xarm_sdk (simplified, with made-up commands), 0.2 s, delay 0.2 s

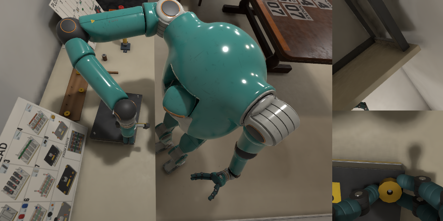R 317 -36 823, 0 -1 -100, 51 86 -1, 17, tips 0 -17 144, 12 18 146, -12 16 146. L 102 323 610, 97 -19 14, 7 81 58, 126, tips 0 75 145, 12 -74 147, -12 -74 147. Base. Camera 398 233 1544, -35 -36 -86, -84 53 12
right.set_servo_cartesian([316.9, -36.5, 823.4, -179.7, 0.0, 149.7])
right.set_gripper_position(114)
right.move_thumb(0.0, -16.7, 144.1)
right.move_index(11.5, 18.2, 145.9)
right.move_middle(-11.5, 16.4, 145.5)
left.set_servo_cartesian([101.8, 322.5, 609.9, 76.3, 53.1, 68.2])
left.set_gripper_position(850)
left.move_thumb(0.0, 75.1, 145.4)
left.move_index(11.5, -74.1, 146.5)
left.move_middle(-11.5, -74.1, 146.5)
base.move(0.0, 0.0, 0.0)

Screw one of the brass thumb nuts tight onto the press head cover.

right.set_servo_cartesian([316.3, -36.0, 823.5, -179.6, 0.0, 97.8])
right.set_gripper_position(11)
right.move_thumb(0.0, -6.7, 141.1)
right.move_index(11.5, 9.2, 143.8)
right.move_middle(-11.5, 8.6, 143.5)
left.set_servo_cartesian([101.9, 322.5, 609.9, 76.4, 53.1, 68.2])
